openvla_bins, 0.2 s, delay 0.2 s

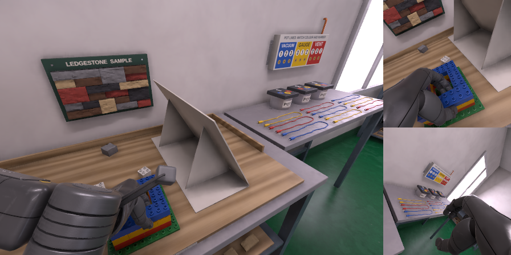R 386 -70 260, 20 52 83, 33 -84 44, 50, tips 15 15 124, 24 80 126, 6 80 125, -10 40 66, -21 39 60. L -104 195 379, 26 76 59, 44 45 -77, 30, tips 16 -22 124, 23 -67 125, 6 -67 125, -10 -43 56, -22 -42 51. Base. Camera 426, -1 -88 -48

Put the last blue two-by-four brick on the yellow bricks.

127 128 127 128 128 128 134 128 128 128 128 128 128 128 128 128 128 128 128 128 128 128 131 118 120 105 119 146 126 128 133 128 128 121 128 128 121 128 128 128 131 129 130 130 128 128 128
